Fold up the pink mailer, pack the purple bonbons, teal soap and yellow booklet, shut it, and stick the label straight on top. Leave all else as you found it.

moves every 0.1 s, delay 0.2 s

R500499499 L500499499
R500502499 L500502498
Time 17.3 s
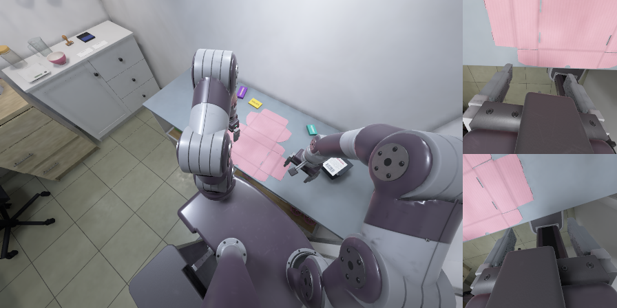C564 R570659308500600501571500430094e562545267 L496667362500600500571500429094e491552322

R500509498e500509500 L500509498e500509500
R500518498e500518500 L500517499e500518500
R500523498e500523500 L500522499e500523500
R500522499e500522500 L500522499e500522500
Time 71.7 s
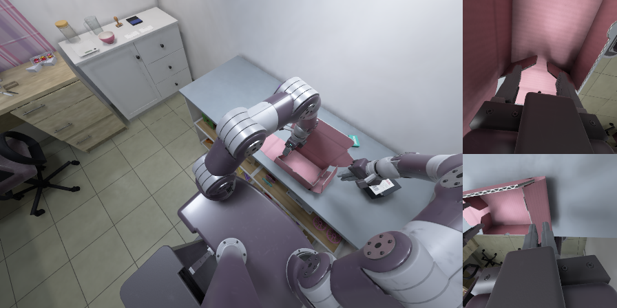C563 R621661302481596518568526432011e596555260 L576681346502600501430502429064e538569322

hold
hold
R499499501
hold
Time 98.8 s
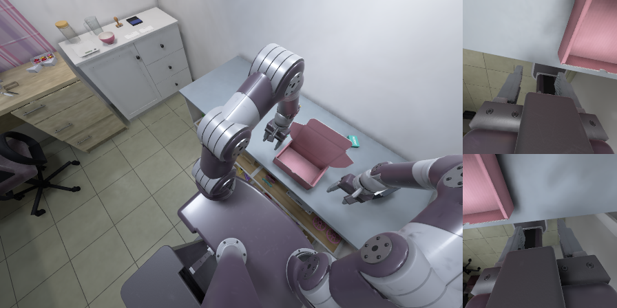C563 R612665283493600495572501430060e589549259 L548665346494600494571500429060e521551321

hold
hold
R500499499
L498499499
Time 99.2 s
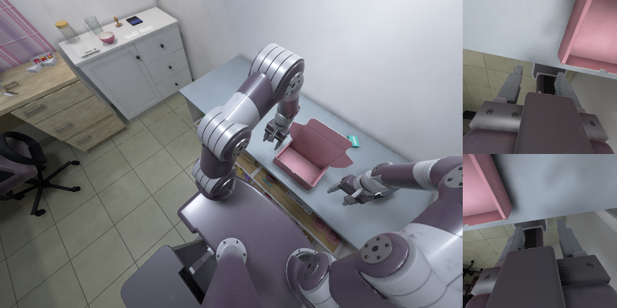C564 R612665282494600494571500429060e589549259 L548665346494600494571500429060e521551321

hold
hold
L499500500
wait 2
B500501498
B499502494
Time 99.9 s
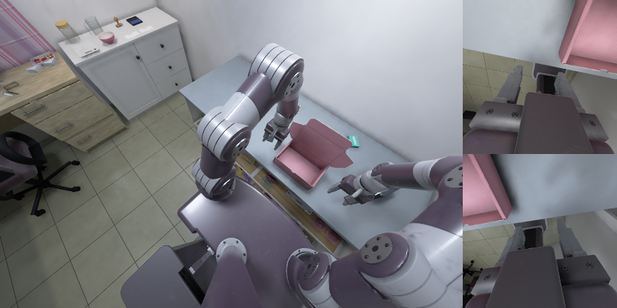C564 R612665282494600494571500429060e590549259 L548665346494600494571500429060e521551321

B498504487
B497507480
B497510473
B496512466
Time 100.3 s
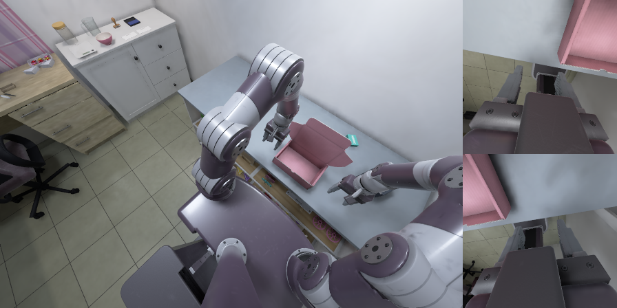C564 R612665282493600494571500429060e589549259 L547665346494600494571500429060e521551321

B495514459
B494516453
B493518447
L499499499 B493520442
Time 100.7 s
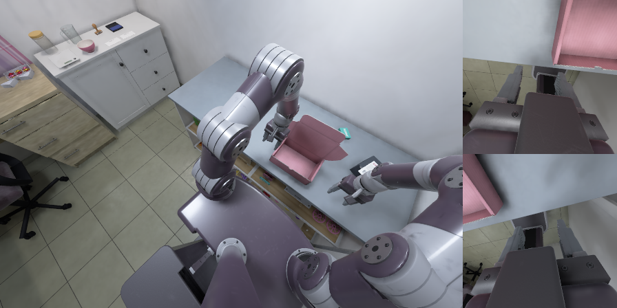C564 R612665282493600494571500429060e589549259 L548665346494600494571500429060e521551321

B492522436
B492524431
B491525428
B491527424
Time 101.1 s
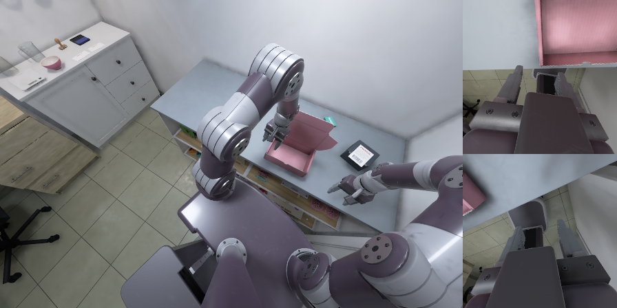C563 R612665282493600494571500429060e589549259 L548665346494600494571500429060e521551322

B491528420
B491529417
B490529416
B490530414
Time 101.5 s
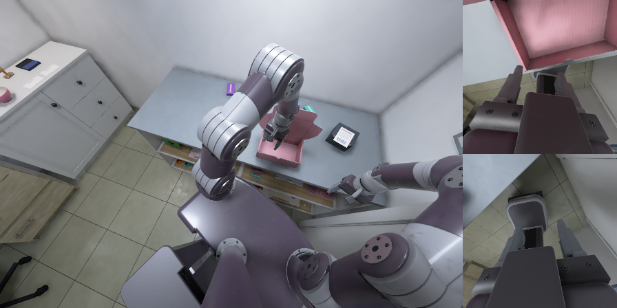C563 R612665282493600494571500429060e589549259 L548665346494600494571501429060e521551322

B490530413
B490531412
B490530413
B491530413
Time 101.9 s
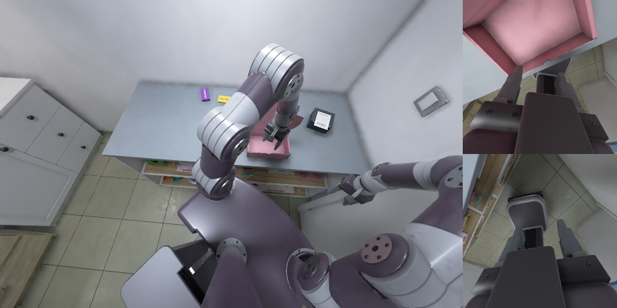C563 R612665282493600494571500429060e590549259 L548665346494600494571501429060e521551322

B491530415
B490530416
B490528419
B491527423
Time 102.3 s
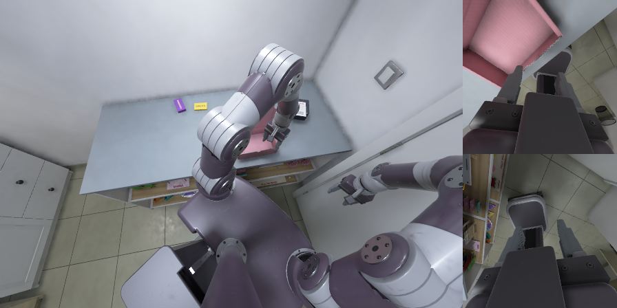C563 R612665282493600494571500429060e590549259 L548665346494600494571501429060e521551322

B492526426
B492524430
B492523434
B493521440
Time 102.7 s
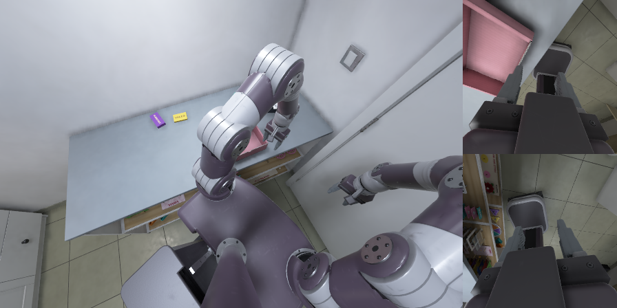C563 R612665282494600494571500429060e590549259 L548665346494600494571500429060e522551322

B493519445
B494517450
B494515457
B495513463
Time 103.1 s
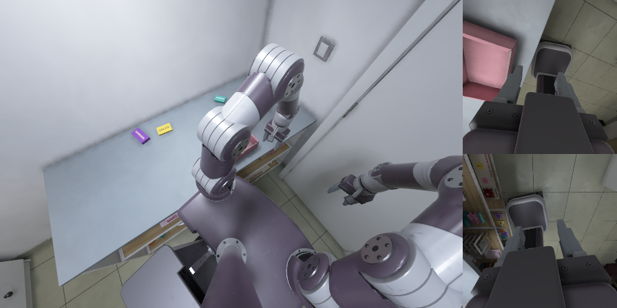C564 R612665282494600494571500429060e590549259 L548665346494600494571500429060e522551321

B496510470
B497508477
B498505484
B499503491
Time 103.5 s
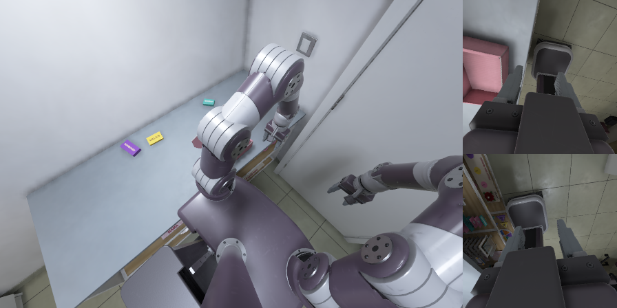C564 R612665282494600494571500429060e590549259 L548665346494600494571500429060e522551321

hold
hold
hold
hold
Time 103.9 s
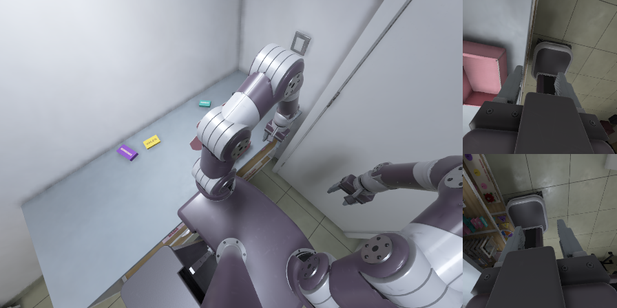C564 R612665282494600494571500429060e590549259 L548665346494600494571500429060e521551321

L476498492499494501507
L452497484498488502513
L440496480498485503500
L439496480499484503504
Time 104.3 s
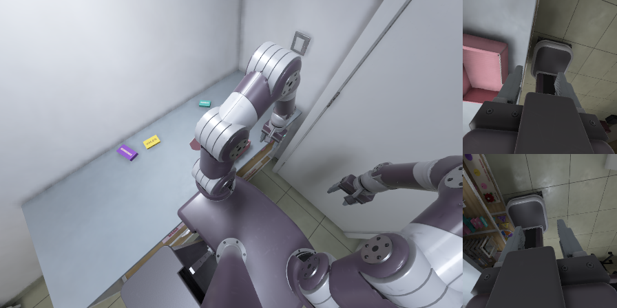C564 R611665282493600494571500429060e589549259 L541665344493600493575500434072e519550321

L441496482499484502500
L441495483499484501500
L441495484499485501500
L441495485500485500500
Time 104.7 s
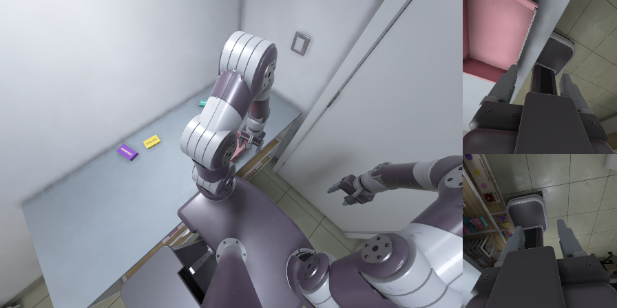C563 R612665282493600494571500429060e590549259 L517663337493599489588501452077e506544318

Re500500499 L441494486501485499500e466489492
L441494486502484498503e466490490
L441494487502484498500e467493487
L441495488502485499500e468496486
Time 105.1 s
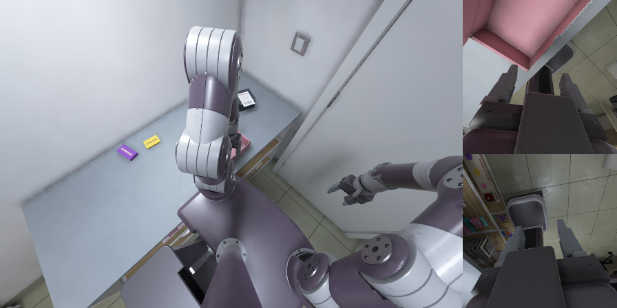C563 R612665282493600494571500429060e590550259 L493661331499599489596498472077e492539314

L440495490502485500500e470498488
L440497491503485501500e471501491
L439499493504485502500e472502494
L438501496504485503500
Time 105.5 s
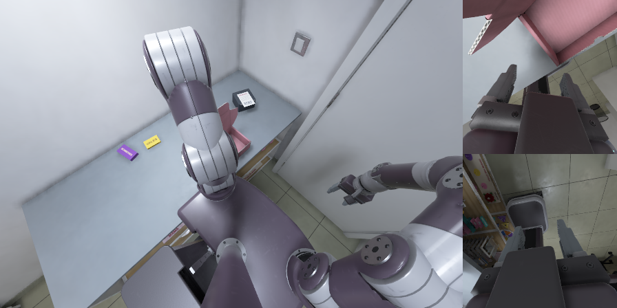C563 R612666282493600494571500429060e590550259 L468659327505600493600494495080e478537309

L438503500504484504500
L437505503504484505500
L437506506505484506500
L438508508505484506500
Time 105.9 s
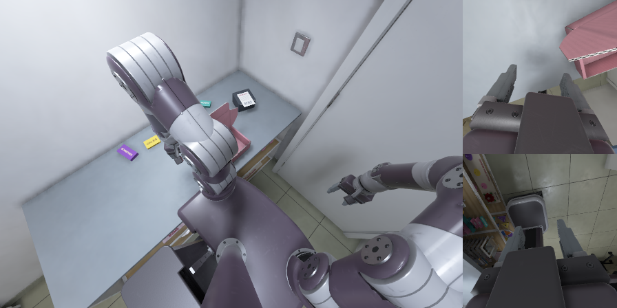C563 R612666282493600494571500429060e590550259 L443661327504600500599496517080e465539307

L439509511505484505500
L439510514504484505500
L440511515504484505500
L440511516505484505500
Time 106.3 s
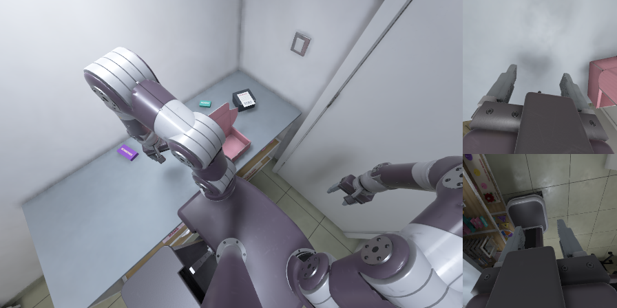C563 R612666282494600494571500429060e590550259 L418664331498600507592500539080e451546308

L440511517505484505500
L440510517505484506500
L440510516505484506500
L440510516505484505500
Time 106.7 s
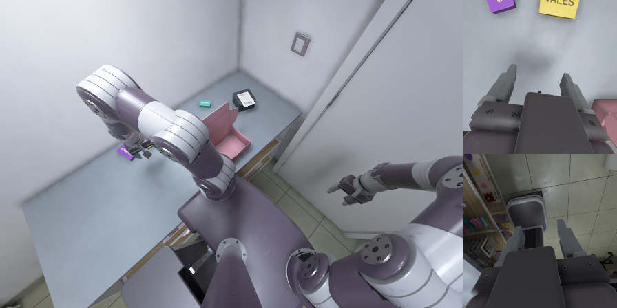C563 R612666282494600494571500429060e590550259 L394670338490599511581501559080e438555312

L441511516505484505500
L440511516505484505500
L441510516505485505500
L444509515505486505500
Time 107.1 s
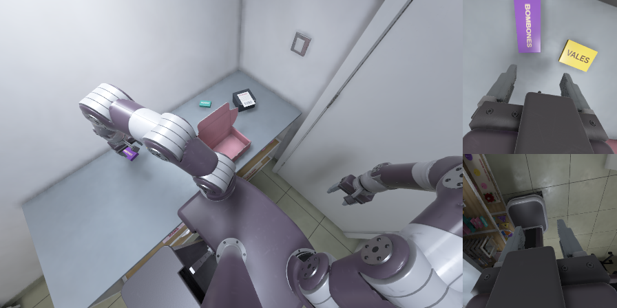C563 R612666282494600494571500429060e591550259 L369675345481597514565501576080e427568315

L464506509504490504500
hold
L498498500
hold
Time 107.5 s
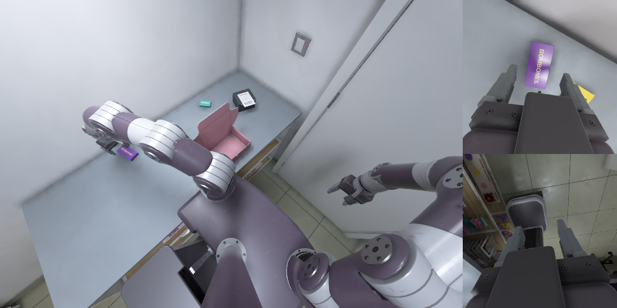C564 R612665282494600494571500429060e591550259 L351678350475595516552500586080e419584317

hold
hold
hold
L501499500
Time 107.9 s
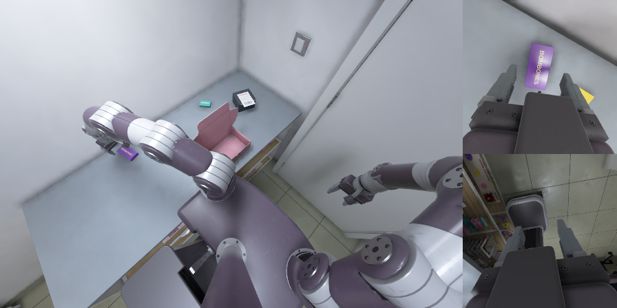C563 R612666282494600494571500429060e591550259 L351678350474595516551500586080e418584317

hold
hold
hold
Re496503497 L501515499500500500497
L501531499500501500495
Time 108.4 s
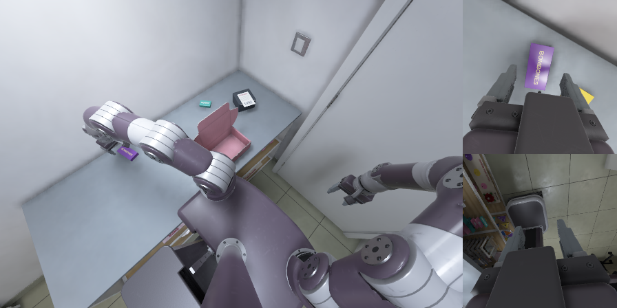C564 R612666282494600494571500429060e591550259 L351678351474595516551500586080e418584317

L501535499500501500496
L499527500500500501495
L501523499500500501496
L501518499
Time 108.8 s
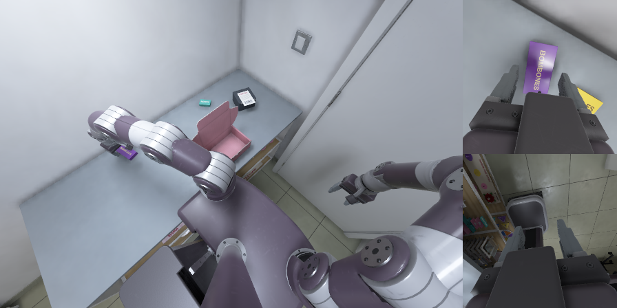C564 R612663282494600494571500429060e590548258 L351686350474595516552500585073e417590317

L501510499
hold
hold
L501498500500500500495
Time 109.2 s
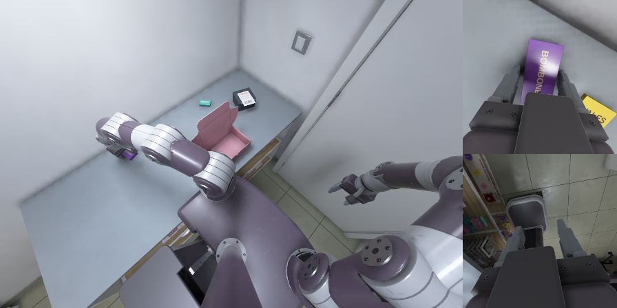C564 R612664282494600494571500429060e590549258 L351694350474595516552500585069e416596318

hold
L500499499500500500495
hold
L501499499500500500495
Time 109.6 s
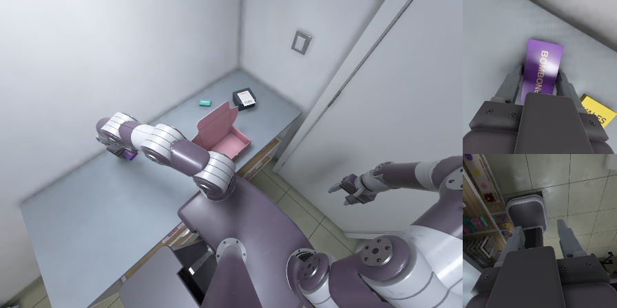C564 R612664282494600494571500429060e590549258 L351694351474595516552500585064e416596318

hold
L501498500500500500495
hold
hold
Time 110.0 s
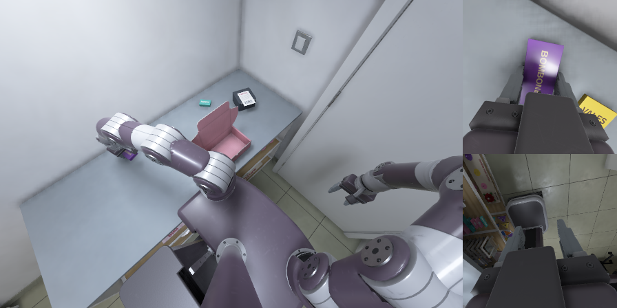C564 R612664282494600494571500429060e590549258 L351694350474595516552500585055e416596318

hold
L501499499500500500505
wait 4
L501498499
hold
hold
hold
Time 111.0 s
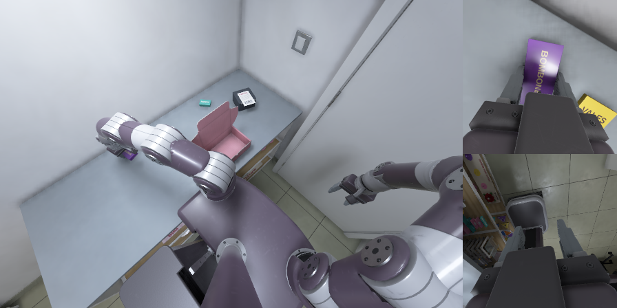C564 R612664282494600494571500429060e590549258 L351694350474595516552500585054e416596318

L501474499
L502450499
L509439496
L521448492498501499500
L536462487496502498500
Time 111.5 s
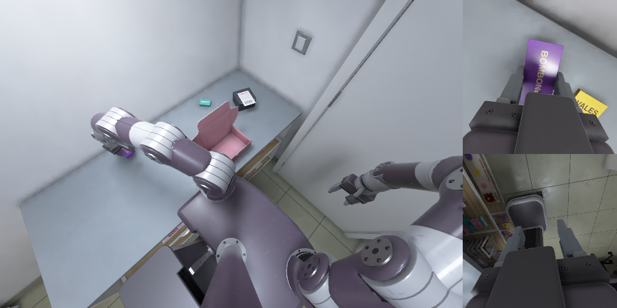C564 R612663282494600494571500429060e590549258 L351685350473595516552500585054e418588317

L549478483495503497500
L557488481494503496500
L559490480494503496500
L559491479494503496500
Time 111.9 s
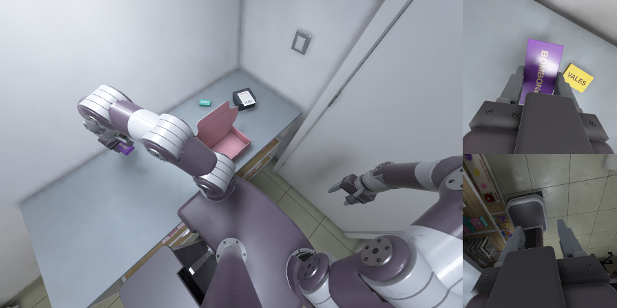C564 R612664282494600494571500429060e590549258 L364669345475596513554503584054e427568315

L559491479494503496500
L559492479494503496500
L558492479494503497500
L558492479494503497500
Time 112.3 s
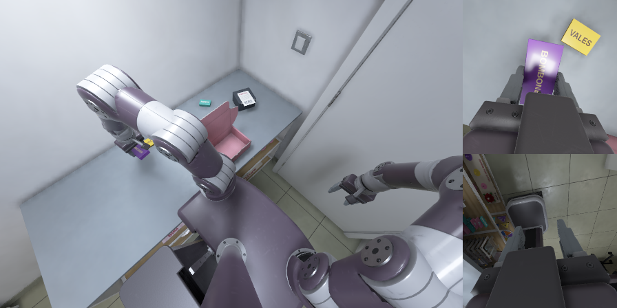C563 R612664282494600494571500429060e590549258 L388665337479598506558507581054e439555312

L559491479494502496500
L560491479494502496500
L559491479494503496500
L558492479494503496500
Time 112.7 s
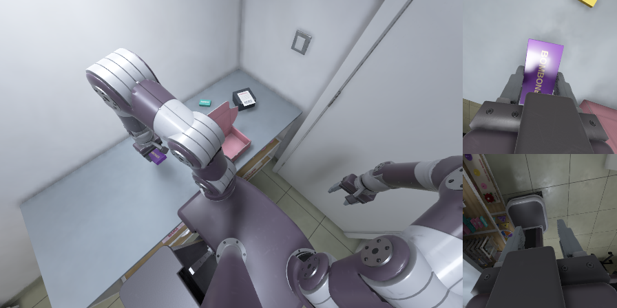C563 R612664282494600494571500429060e589549258 L412662329483598499562512578054e453546309

Re500501500 L559492480494503496500e529484493
Re500502500 L559493482494503497500e526483497
L559495487495503498500
Re500501500 L558500498496502499500e527495501
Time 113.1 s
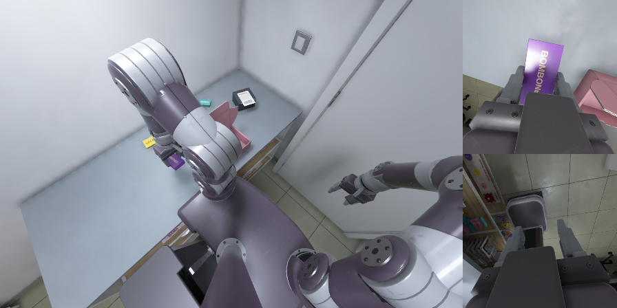C563 R612664282494600494571500429060e589549258 L436658321486599491565515574054e467539304

L556504510498502500500
L551508524502502501500
L546511534506502501500
L543513539509502501500
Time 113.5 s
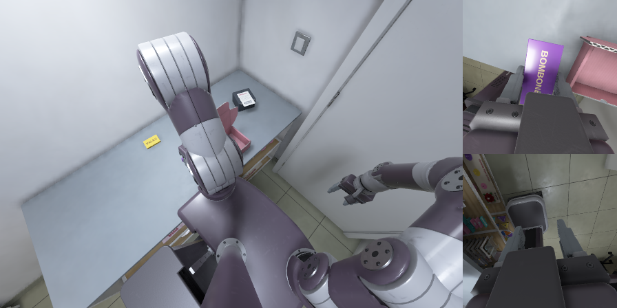C563 R612665282494600494571500429060e589550258 L459658320485598486568520571054e479538304

L542513541511502501500
L542513542512502501500
L542513543513502501500
L542512543513502501500
